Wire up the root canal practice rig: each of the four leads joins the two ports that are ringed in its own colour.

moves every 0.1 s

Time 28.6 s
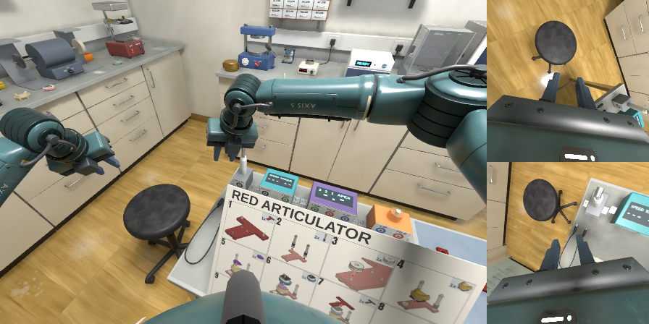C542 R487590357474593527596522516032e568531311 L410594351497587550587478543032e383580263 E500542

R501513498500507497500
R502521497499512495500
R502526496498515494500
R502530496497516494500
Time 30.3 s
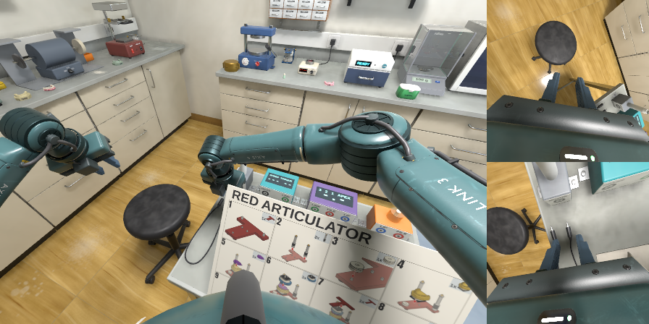C542 R489625352509597521591501458031e548546311 L410594351497587550587478543032e383580263 E500542

R501518501
R501525502
R501526502
R501523501
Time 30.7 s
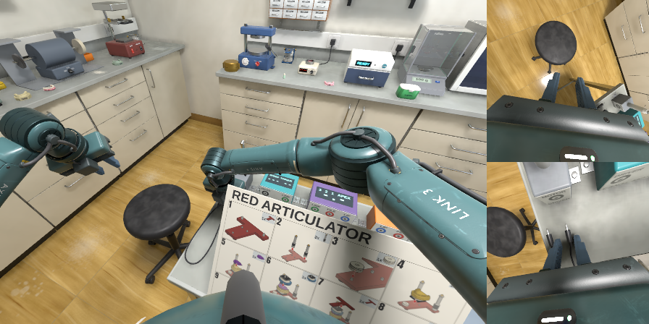C542 R490634353509597520591500458024e546552310 L410594351497587549587478543032e383580263 E500542

R501519501
R501514501
R500509501
R500507501
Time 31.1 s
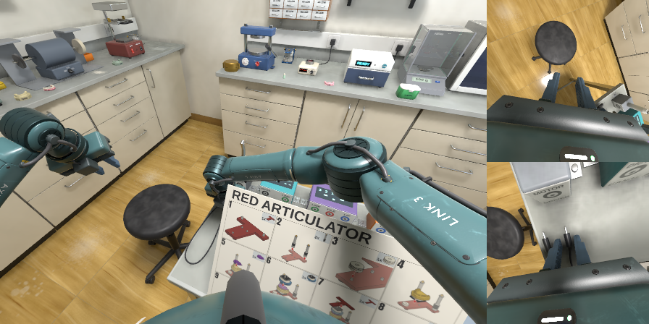C542 R490641353509597520591500458024e544556309 L410594351497587550587478543032e383580263 E500542

R500506501
hold
R501504500
hold
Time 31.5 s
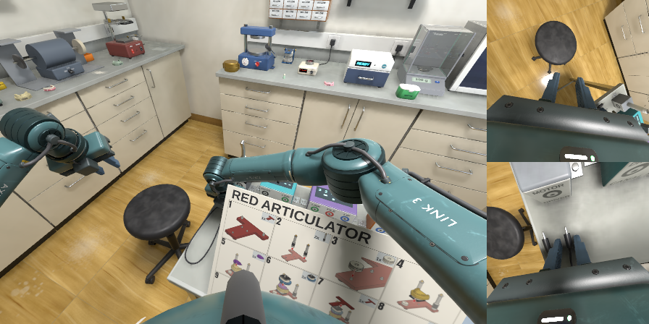C542 R490641354509597521591501458024e544557309 L410594351497587550587478543032e383580263 E500542

hold
R501503500499500500476
R501501500
R501501500
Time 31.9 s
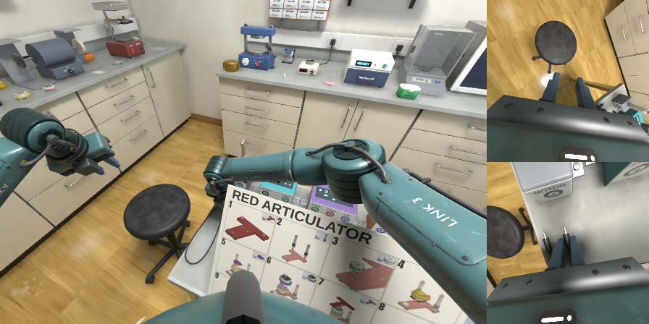C542 R490641354508598520591501458011e544557309 L410594351497587549587478543032e383580263 E500542

hold
hold
hold
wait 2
R503492499500500501500 L510505501500503501500
